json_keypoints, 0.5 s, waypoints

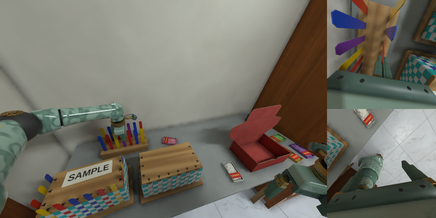R 357 -281 1038, 0 0 -100, 0 -100 0, 110. L 500 388 904, 2 2 -100, -84 -54 -3, 1. Base. Camera 146 27 1409, 80 25 -55, 30 -95 0
{"right": {"points": [357.5, -281.4, 1157.6, 357.1, -216.4, 1037.6, 357.2, -346.4, 1037.7]}, "left": {"points": [497.7, 385.3, 1024.2, 491.7, 382.0, 904.0, 508.9, 393.2, 904.6]}, "base": [0.0, 0.0, 0.000]}

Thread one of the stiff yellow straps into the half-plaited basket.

{"right": {"points": [357.3, -281.6, 1157.6, 356.9, -216.6, 1037.6, 357.0, -346.6, 1037.6]}, "left": {"points": [498.0, 385.2, 1023.9, 483.2, 376.4, 903.3, 518.1, 398.9, 904.5]}}
